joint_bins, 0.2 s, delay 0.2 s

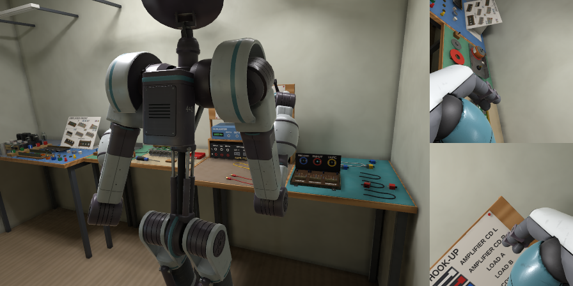R joints 27 2 1 129 22 -63 70, 687 -109 1250, 57 80 -19, 82 -56 7, 119, tips 21 -14 152, 30 130 154, 6 130 155. L joints -5 13 49 143 31 -62 98, 445 543 1196, 96 -25 -11, -22 -95 24, 119, tips 21 13 152, 30 -130 154, 6 -130 154. Torso joints 554. Base. Camera -711 -440 1383, 87 42 -24, 42 -90 -6

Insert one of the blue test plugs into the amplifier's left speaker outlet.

128 128 128 128 128 128 128 255 128 128 128 128 128 128 128 128 128 128 128 127 128 127 128 128 255 128 128 128 128 128 128 128 128 128 128 134 140 129
